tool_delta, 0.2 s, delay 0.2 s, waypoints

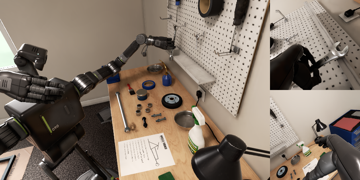R -303 258 467, 54 56 63, 76 -1 -65, 96, tips 15 -12 123, 21 106 124, 4 106 125, -13 107 122, -28 104 102. L 208 437 1118, 90 26 35, -37 2 93, 6, tips 18 -32 107, 18 -61 109, 7 -44 66, -10 -41 59, -21 -41 53. Camera 821, -7 56 82, 99 13 0

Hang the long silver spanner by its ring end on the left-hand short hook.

R500501500500500500500 L500500500499500500502t500500499i500498500m500500500r500500500l501500500
